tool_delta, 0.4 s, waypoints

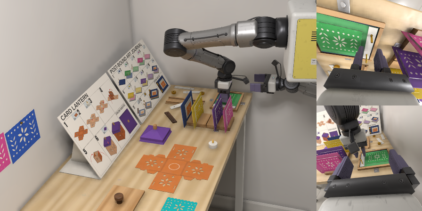R 404 986 2005, -93 6 36, 36 0 93, 94. L 260 1058 1999, 0 100 0, -32 0 -95, 30. Base. Camera 1937, -3 47 88, 100 6 0

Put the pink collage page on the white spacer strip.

R500500500 L512517447497503447500 B500500500
